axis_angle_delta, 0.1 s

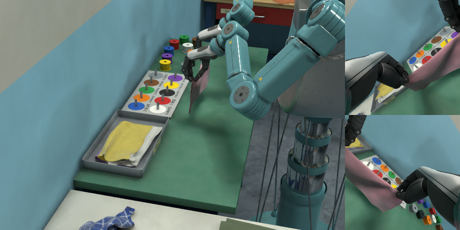R 425 -164 167, 13 -4 -99, 99 -5 14, 0, tips 15 38 123, 20 52 125, 4 50 125. L 435 25 167, 14 0 -99, -99 5 -14, 0, tips 16 -39 123, 21 -53 126, 4 -54 124. Base. Camera 244 1599 917, 14 -86 -49, -98 -18 2

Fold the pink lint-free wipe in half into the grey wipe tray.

right position: -0.1 0.0 0.0; gripper: 0.1; thumb: 0.2 1.4 -0.5; index: 0.0 -1.0 -0.4; middle: 0.1 -0.4 -0.2
left position: -0.1 0.0 0.0; thumb: 0.1 -1.3 -0.5; index: -0.1 1.2 -0.5; middle: 0.0 0.3 -0.1
base: 0.3 6.0 0.0
